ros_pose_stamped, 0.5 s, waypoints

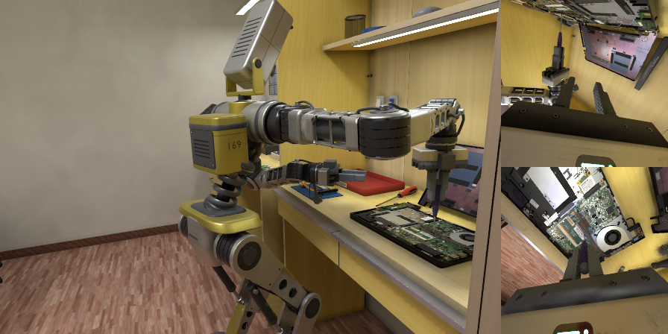R 264 -487 125, 0 0 -100, 75 -66 0, 13. L 260 -273 140, 46 -89 0, 89 46 0, 36. Base. Camera -572 -837 399, 58 78 -22, 80 -60 -5
right_pose: {position: {x: 0.2640, y: -0.4866, z: 0.1251}, orientation: {x: -0.910, y: -0.414, z: 0.000, w: 0.001}}
right_gripper: {position: 0.0134}
left_pose: {position: {x: 0.2599, y: -0.2735, z: 0.1400}, orientation: {x: 0.367, y: 0.603, z: -0.367, w: 0.605}}
left_gripper: {position: 0.0357}
base: {forward: 0.0000, left: 0.0000, turn_left: 0.000}

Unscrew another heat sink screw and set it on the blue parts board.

right_pose: {position: {x: 0.2645, y: -0.4868, z: 0.1221}, orientation: {x: -0.521, y: -0.854, z: 0.002, w: 0.000}}
right_gripper: {position: 0.0004}
left_pose: {position: {x: 0.2602, y: -0.2741, z: 0.1399}, orientation: {x: 0.367, y: 0.603, z: -0.367, w: 0.605}}
